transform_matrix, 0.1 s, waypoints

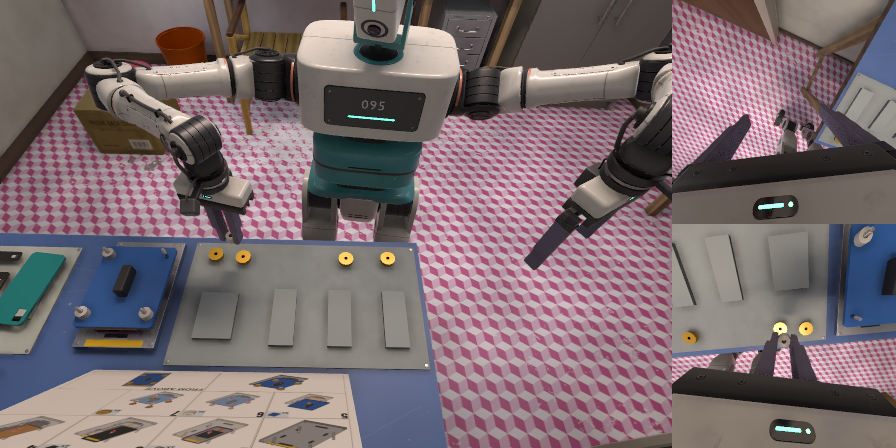R 377 -272 105, 0 1 -100, -15 -99 -1, 21. L 399 354 217, 0 0 -100, 58 -82 0, 128. Base. Camera 797 -23 743, -60 -4 -80, -10 99 3
right matrix: 0.988 -0.152 -0.002 0.377 -0.152 -0.988 0.006 -0.272 -0.003 -0.005 -1.000 0.105; gripper: 0.021
left matrix: 0.815 0.579 -0.003 0.399 0.579 -0.815 -0.002 0.354 -0.004 0.000 -1.000 0.217; gripper: 0.128
base: 0.000 0.000 0.000

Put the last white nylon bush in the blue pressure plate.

right matrix: 0.988 -0.153 0.002 0.397 -0.153 -0.988 -0.003 -0.371 0.002 0.003 -1.000 0.105; gripper: 0.016
left matrix: 0.815 0.579 -0.004 0.398 0.579 -0.815 -0.001 0.354 -0.004 -0.001 -1.000 0.216
base: 0.000 0.000 -0.001
